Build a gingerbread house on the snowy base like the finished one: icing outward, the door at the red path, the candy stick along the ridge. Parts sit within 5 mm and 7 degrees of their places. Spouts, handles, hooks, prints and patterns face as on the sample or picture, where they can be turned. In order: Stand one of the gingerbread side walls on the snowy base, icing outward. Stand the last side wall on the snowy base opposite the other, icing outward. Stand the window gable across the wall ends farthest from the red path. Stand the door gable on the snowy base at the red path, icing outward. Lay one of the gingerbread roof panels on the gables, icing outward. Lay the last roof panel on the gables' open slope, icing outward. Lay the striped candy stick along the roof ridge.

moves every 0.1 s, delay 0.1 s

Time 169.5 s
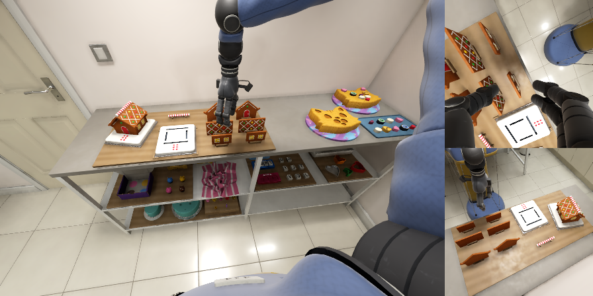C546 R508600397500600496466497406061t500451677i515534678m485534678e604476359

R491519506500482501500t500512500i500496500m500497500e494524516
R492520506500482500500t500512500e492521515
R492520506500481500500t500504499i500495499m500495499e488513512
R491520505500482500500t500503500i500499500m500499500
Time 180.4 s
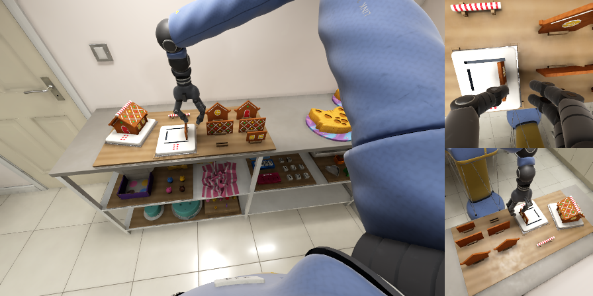C546 R469615415505600500600496493038t500469676i515530678m485530678e561487375

R533496494499518500500
R534496495500519499500
R533496496500518499500
R532496496500518499500
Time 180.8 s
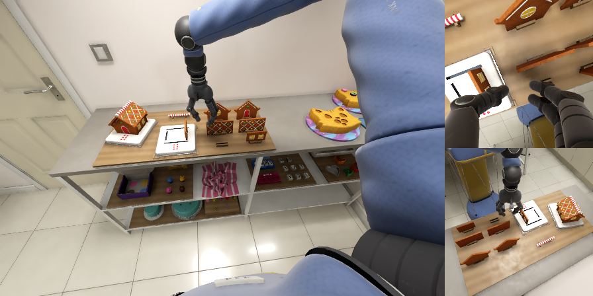C546 R482614413504600499595496469038t500469676i515530678m485530678e573488374

R533497495499518500500e531504496
R533498495499518500500
R534498495500518499500
R533498495500518499500
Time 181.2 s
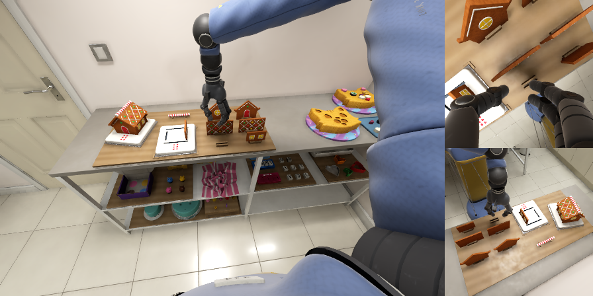C546 R496613412504600497584496445038t500469676i515530678m485530678e587489372

R533498496500518499500
R533499496500518500500
R533499495499518500500e531507492
R534499495499519500500
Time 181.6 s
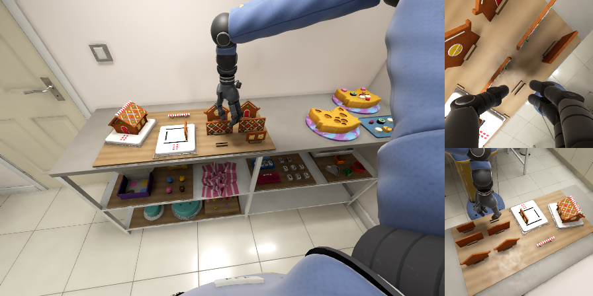C546 R512613411503600497564496423038t500469676i515530678m485530678e605492368

R534500495500518499500
R534501496500518499500
R533501496500518499500
R534502495500518499500e530509488
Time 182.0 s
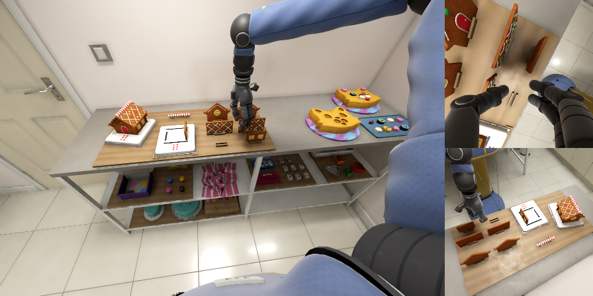C546 R526613409502600495541495409038t500469676i515530678m485530678e618496363

R533503495500517500500e529509487
R531504495499515500500
R526505496499512500500
R517506497
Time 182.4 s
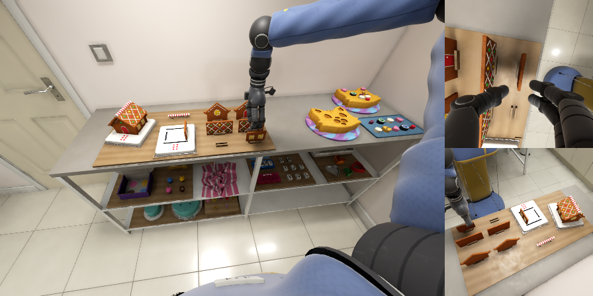C546 R539615408501600495520495402038t500469676i515530678m485530678e628498359

R509506498500502499500
R503503499
hold
R500499498
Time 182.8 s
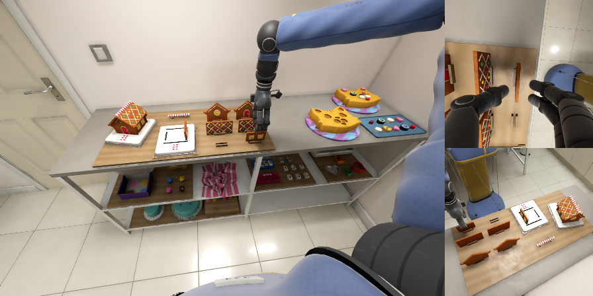C546 R544618408501600494514494401038t500469676i515530678m485530678e632501358

hold
hold
hold
R499507500t500505500i500494500m500495500
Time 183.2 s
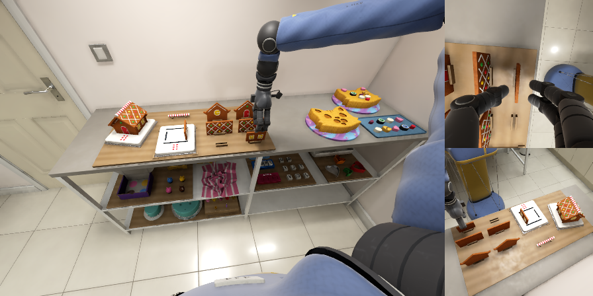C546 R544618407501600494515494401038t500469676i515530678m485530678e632501358

R500517500
R500528499t500505500i500494500m500495500e499514507
R500532499t500505500i500494500m500495500e499516507
R499526499t500504500i500494500m500495500e500515506
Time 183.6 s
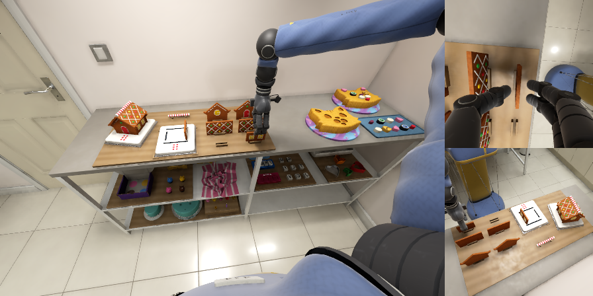C546 R544625408501600494515494401028t500474676i515524678m485525678e631504359

R499517498t500504500i500494500m500495500e500511504
R499507498t500504500i500494500m500495500
Rt500504500i500494500m500495500
R499498499t500504500i500494499m500495500
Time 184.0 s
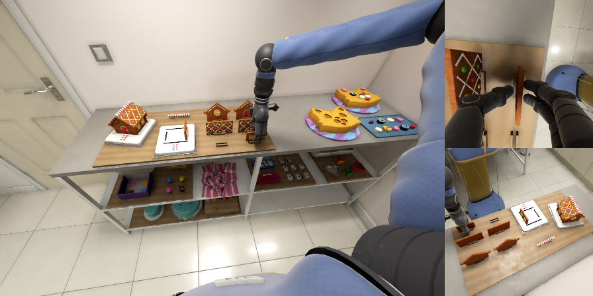C546 R544634408501600494514494401016t500479676i515517679m485519678e630508361

Rt500504500i500494499m500495500
Rt500504500i500494500m500495500
Rt500501500i500500501m500495500
Rt500499500i500501500m500495500
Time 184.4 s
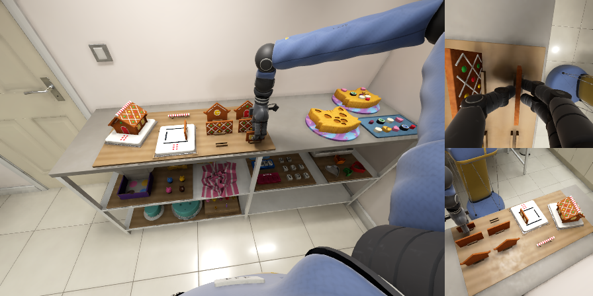C546 R544634408501600494515494401006t500483677i515511678m485513678e630508361

Rm500498500
Rt500506498i500494498m500497498
Rt500511496i500491497m500495497
R499497499t500513495i500489496m500493496
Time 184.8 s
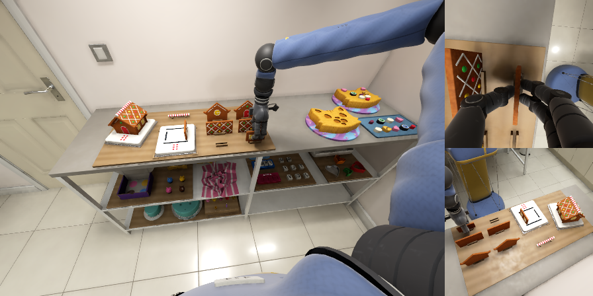C546 R544634408501600494515494401005t500483677i515511678m485511678e631508361

R499490499m500492497
R497481499501501500500
R488471499501502500500
R477467499500505500500
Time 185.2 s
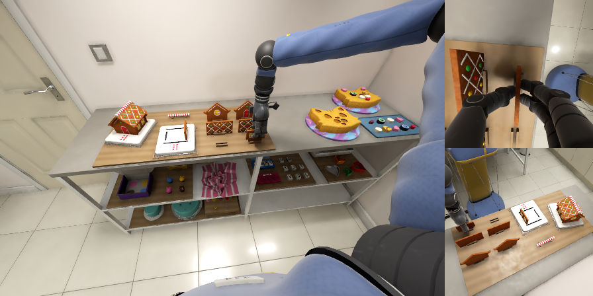C546 R544630408501600495514495401003t500485676i515510678m485510678e631507360

R464470500500510500500e477486509
R456476500500515500500e472490513
R453480500501518501500e471492513
R453483500501518501500e471494513
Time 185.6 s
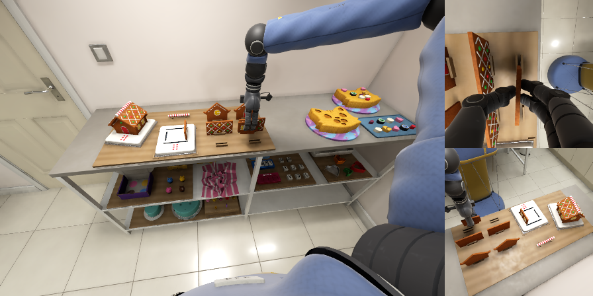C546 R530619408500600495500495400003t500485676i515510678m485510678e622501363

R453483500501518501500e470497514
R452484499501518501500e469498514
R452485499501518501500e468497513
R451486499501519501500e466497512
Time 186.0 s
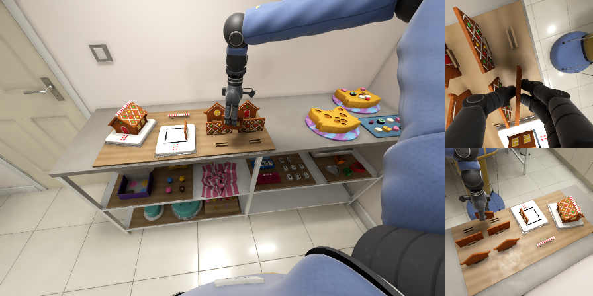C546 R508611408498600497471497404003t500485676i515510678m485510678e605497370

R450487500501519501500e464495511
R451489500501518501500e460485506
R451488500502518501500e458484505
R451489499502518501500e460493507
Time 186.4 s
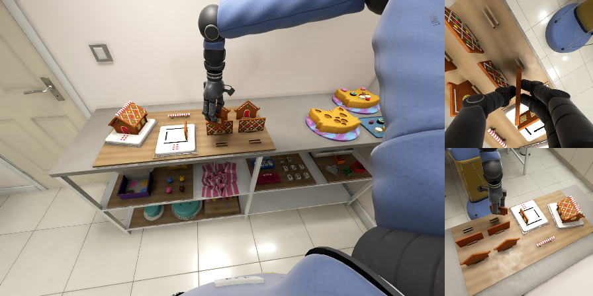C546 R490607409497600499448497414003t500485676i515510678m485510678e592493373

R450491499502518501500e460501509
R451493500501518501500e458505509
R450495500501518501500e455505508
R449496500502518500500e454505506
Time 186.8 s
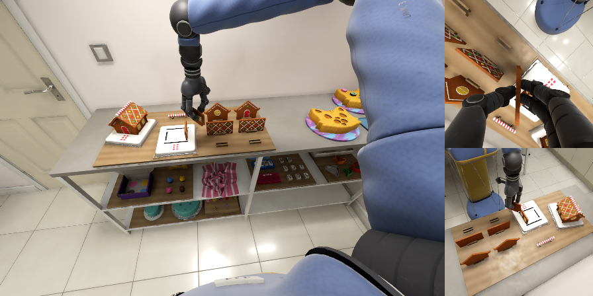C546 R467604409496600502425498434003t500485676i515510678m485510678e569491376

R450498499502518500500e450497501
R450501499502518500500e448493497
R450503499502518500500e448500498
R451509499502518500500e451513502
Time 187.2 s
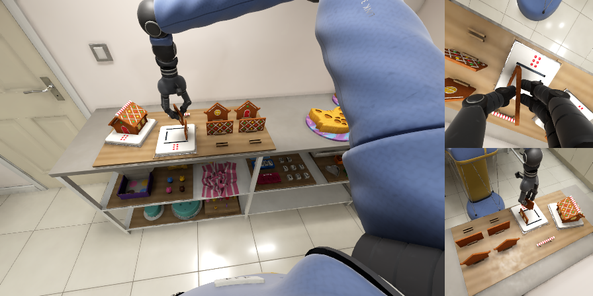C546 R449604410498600505412500453003t500485676i515510678m485510678e553489376

R455517500502518501500e454521504
R460523500502517500500e457523503
R472528499501514500500e467526504
R482528499501509500500e479524505
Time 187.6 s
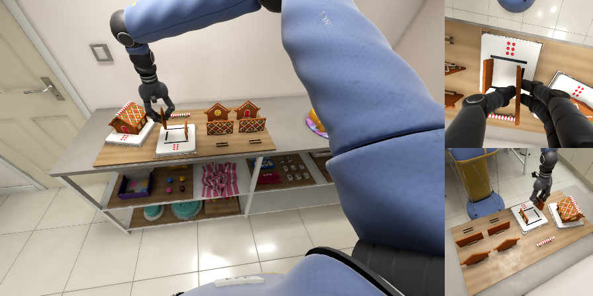C546 R430611410500600507403501477002t500485676i515510678m485510678e533495376

R492523499501505501500
R497514499
R499507498
R499502499
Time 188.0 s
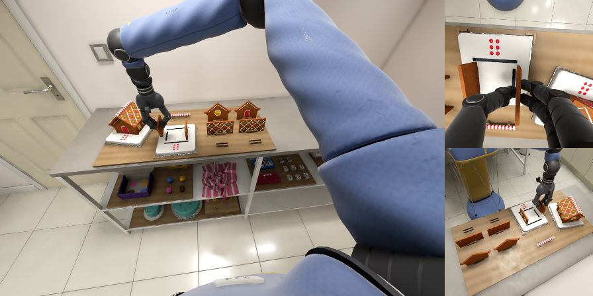C546 R426621410500600507401501487002t500485676i515510678m485510678e527503378

hold
hold
hold
R503502500500500501500
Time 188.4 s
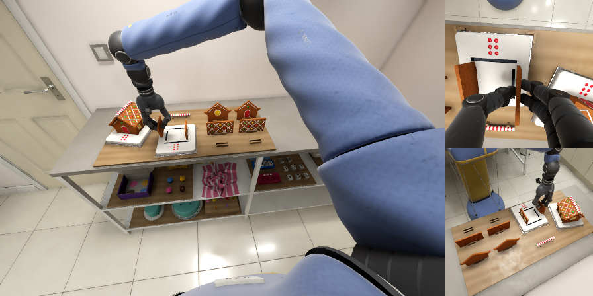C546 R426622410500600508401501486002t500485676i515510678m485510678e527503378

R507506501500501502500
R509509502499501502500
R507509502499501502500
R503508500
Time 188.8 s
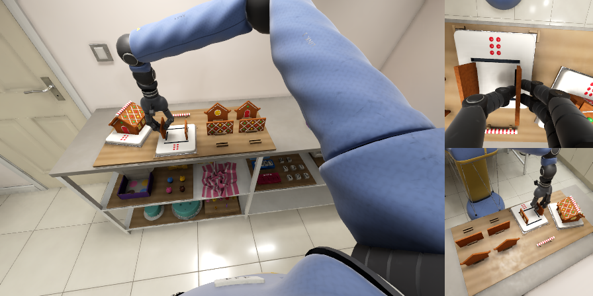C546 R428625411497600506401498488002t500485676i515510678m485510678e532506380

R501505499
R500504498
R500504497
R500504498499500500500
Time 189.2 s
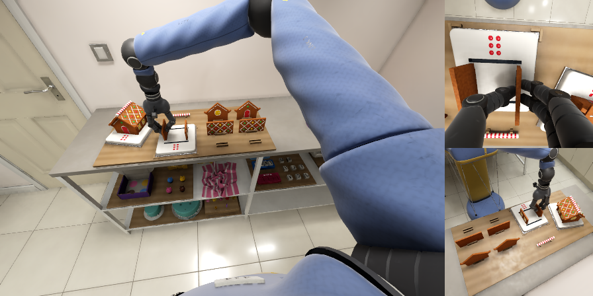C546 R429628411497600507401497488002t500485676i515510678m485510678e533508381

R500504500498500500500
R499505501497500499500
R499505501496500499500
R498505501
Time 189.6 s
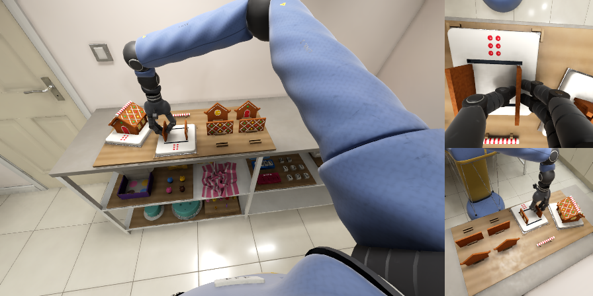C546 R429630411497600503401498488002t500485676i515510678m485510678e532510381

R499504500498500500500
hold
hold
hold
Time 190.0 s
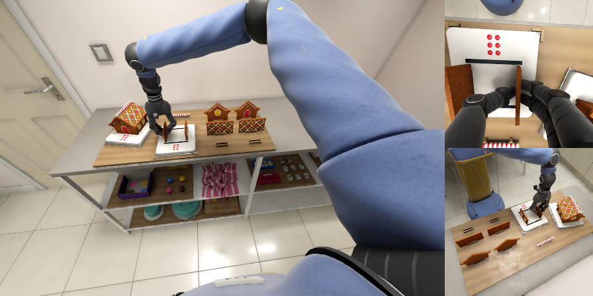C546 R429631412497600500401497488002t500485676i515510678m485511678e531512382

R499502499t500505498i500495498m500496498
Rt500499500i500499500m500499500
Rt500498500i500502500m500502500
Rt500498500i500503500m500503500
Rt500497500i500504500m500504500
Rt500492500i500511500m500509500
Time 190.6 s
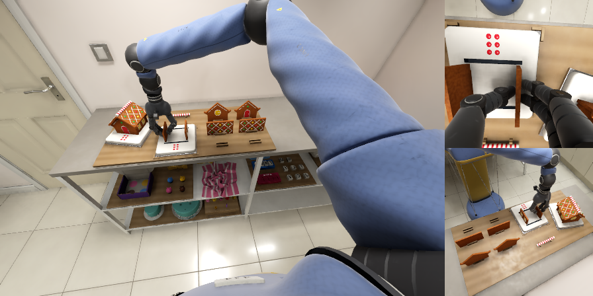C546 R429632412497600500401497488008t500482676i515512678m485513678e531512382

Rt500493500m500509500
Rt500497500
Rm500503500
R499493499t500493500i500509500m500509500e496496498
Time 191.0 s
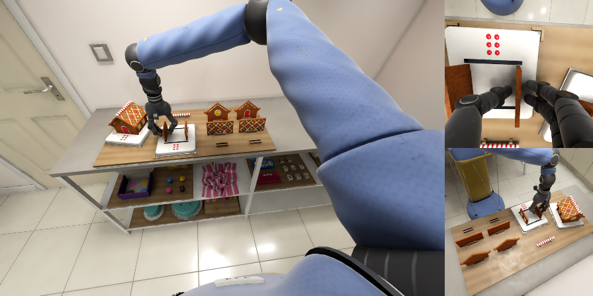C546 R429632412497600500401497488023t500476676i515522678m485522678e531512382

R499484498t500492500
R501471499500501500500
R504459501
R510461505500505500500
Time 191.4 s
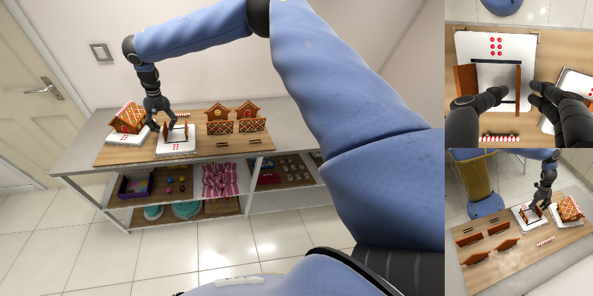C546 R429624412497600500401497489039t500468676i515530678m485530678e532508380

R519472510500512500500e514489499
R525484514499517500500e517489499
R526488516500519500500e516486497
R526490515500519500500e517492499
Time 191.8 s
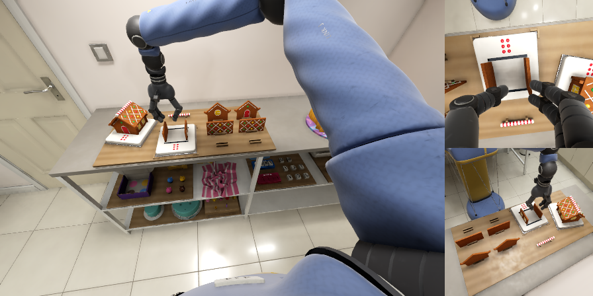C546 R439613418497600501401497510040t500468676i515530678m485530678e541499379

R526490515500519500500e520500502
R527490515500519500500e521503503
R526492515500519500500e520504503
R526492515500519500500e517497500
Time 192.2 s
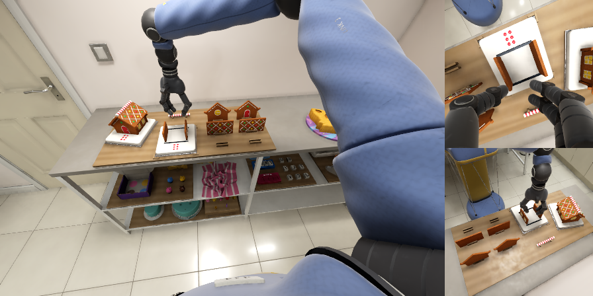C546 R449610424497600502406496534040t500468676i515530678m485530678e548498379

R526492515500519500500e514491497
R526492515501519500500e515493497
R526492515501519500500e517501500
R527493515500519500500e518505502
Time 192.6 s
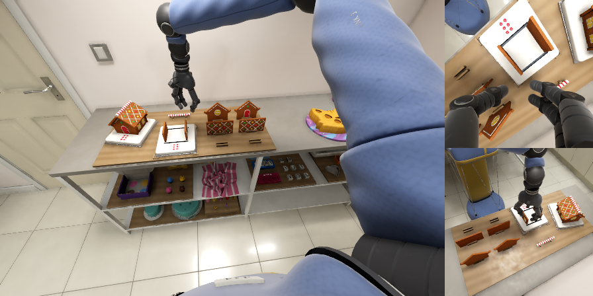C546 R461606432497600503422496562040t500468676i515530678m485530678e558495378

R527494516500519500500e517506502
R527494516500520500500e516506502
R526494515501519500500e514502500
R526494515501519500500e511494497
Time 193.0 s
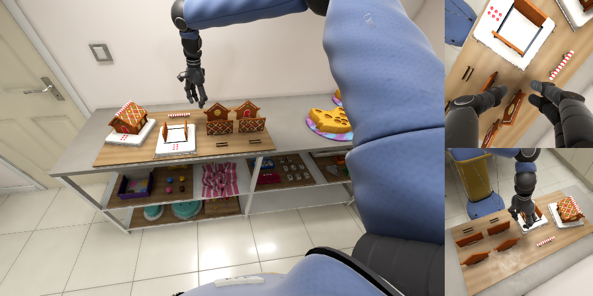C546 R471605439497600503440495580040t500468676i515530678m485530678e564496378

R527495515501519500500e510494497
R526495515501519500500e511500499
R526496515500519500500
R527498516500518500500
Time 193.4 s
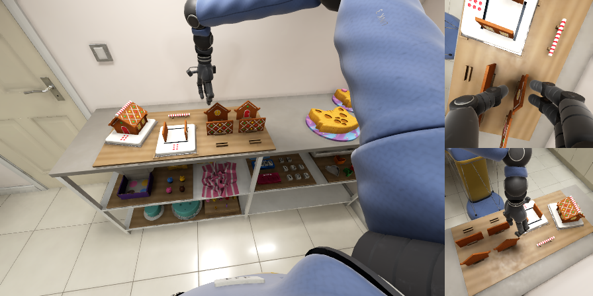C546 R484603447498600505468495595040t500468676i515530678m485530678e572494377

R527500516501517500500
R521502512501512500500
R513504506500506500500
R505504502500502499500
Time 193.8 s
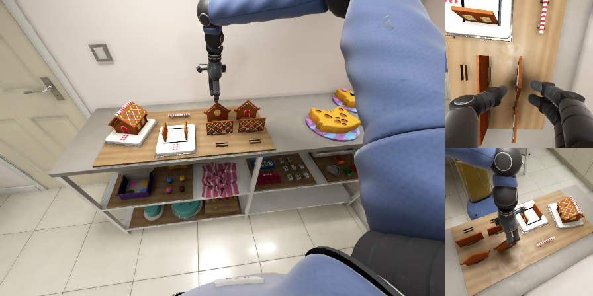C546 R493604452498600505485494599040t500468676i515530678m485530678e576497378

R502502500
R500500499
R500499499
hold
hold
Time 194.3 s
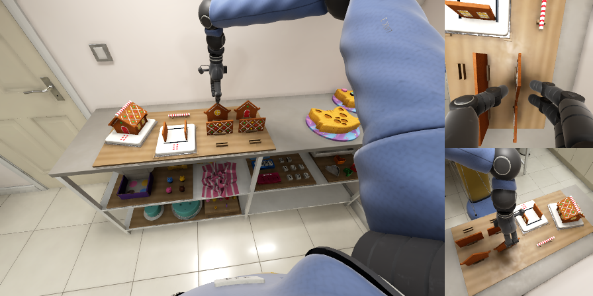C546 R494606453499600505486494599040t500468676i515530678m485530678e577498378

R499499499i500499500
R499505499t500504500i500495500m500495500e497504502
R499513500e498508503
R500525500t500504500i500495500m500495500e498516506
R500533500t500504500i500495500m500495500e499522508
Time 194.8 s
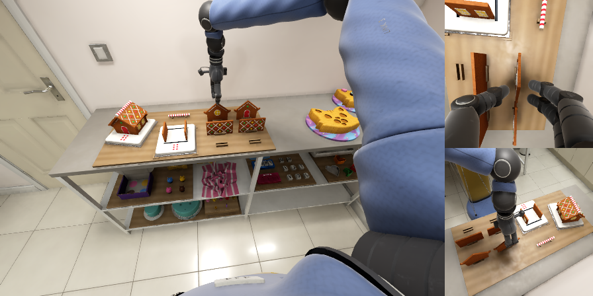C546 R494609453499600506486494599033t500471676i515527678m485527678e576499379

R500534499t500504500i500495500m500495500e500523508
R499528499t500504500i500495500m500495500e499521507
R499520498t500504500i500495500m500495500e499514504
R499513498t500504500i500495500m500495500
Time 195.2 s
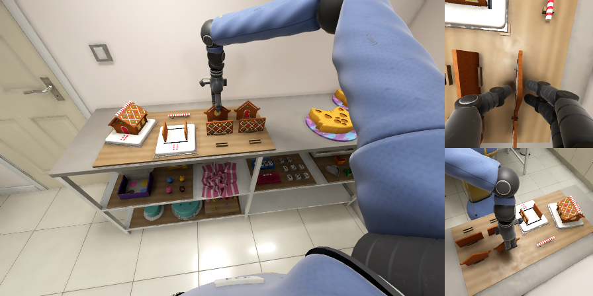C546 R494623453500600505486495599023t500476676i515521678m485521678e576507381

R499505498t500504500i500495500m500495500
Rt500504500i500495500m500495500
Rt500504500i500495500m500495500
Rt500504500i500495500m500495500
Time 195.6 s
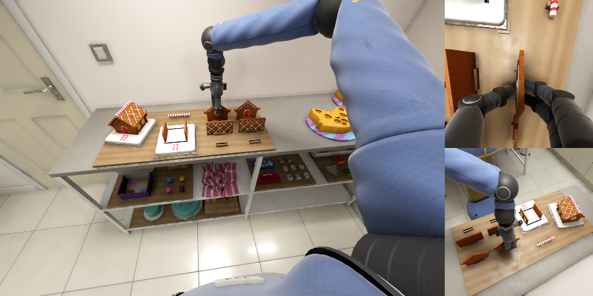C546 R494626453499600505486495599012t500481676i515515678m485515678e576508382

Rt500504500i500494500m500495500
Rt500501501i500494500m500495500
Rt500502499i500498499m500498499
Rt500507497i500496497m500496498
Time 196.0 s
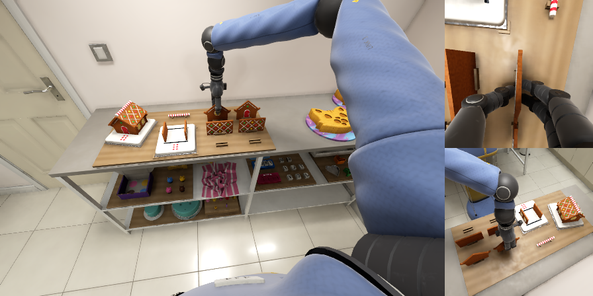C546 R494626453499600505486494599005t500483677i515510679m485511679e576508382

R500499499t500512495i500493496m500494497
Ri500492496m500492496
R500497499t500511495i500491496
R499489498m500492497
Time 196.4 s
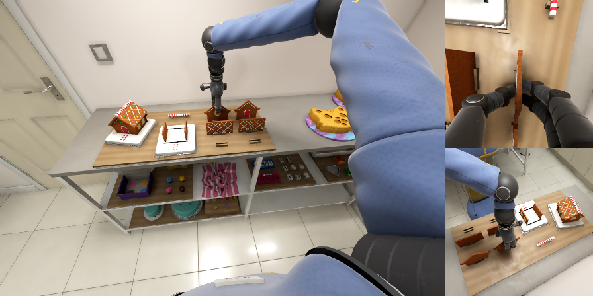C546 R494626453499600505486495599003t500485676i515510678m485510678e576508382

R498481498
R496475497500497500500
R493475496500493500500
R490481495500488500500
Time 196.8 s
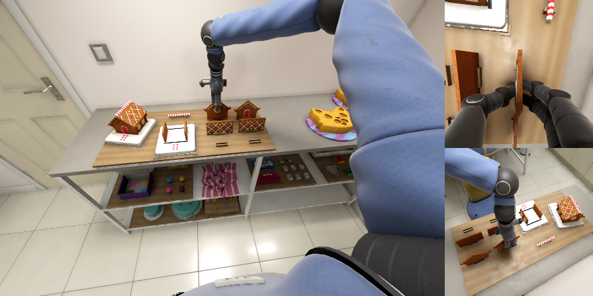C546 R494620453499600506484494599002t500485676i515510678m485510678e577506381

R489489494500483500500e490492499
R489493494499481500500e489493499
R488494494499481500500e489494499
R489495495500482500500
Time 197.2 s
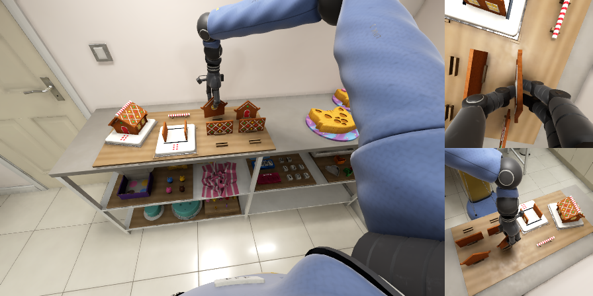C546 R490615451498600505463495593002t500485676i515510678m485510678e574501379

R489495494500481500500
R489495494500481500500
R488495494500481500500
R489495495500482500500
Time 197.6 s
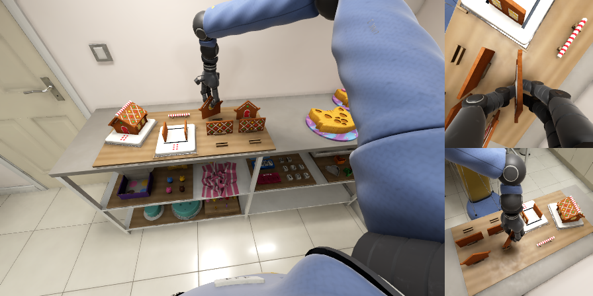C546 R485614449497600503436495577002t500485676i515510678m485510678e570497379

R489496494500481500500e487495499
R489497494500481500500
R488496494500481500500
R489495495501482499500
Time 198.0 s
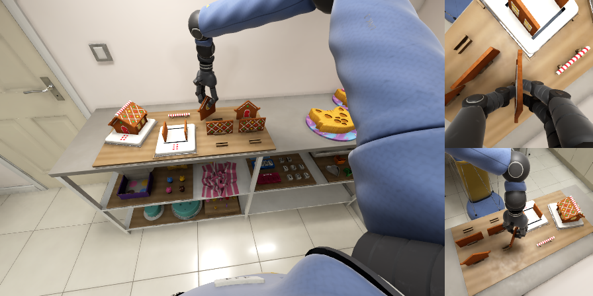C546 R481613447496600502419495559002t500485676i515510678m485510678e567495378

R489496495500481499500t500510496i500491497m500491496e489503502
R488497494500481500500e492508504
R488498494500481500500e491506503
R489497494500482500500
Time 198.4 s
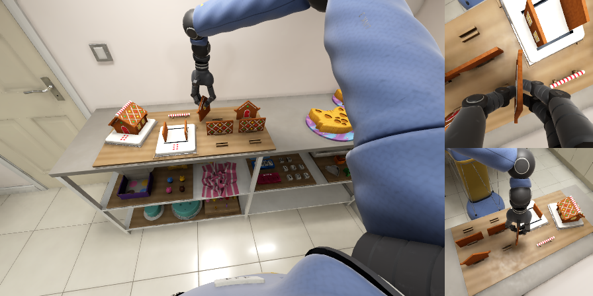C546 R476612445496600501405496531002t500485676i515510678m485510678e563495378

R488496493500481500500
R488496493500481500500
R488497494500481499500
R488497495500481499500e486502501
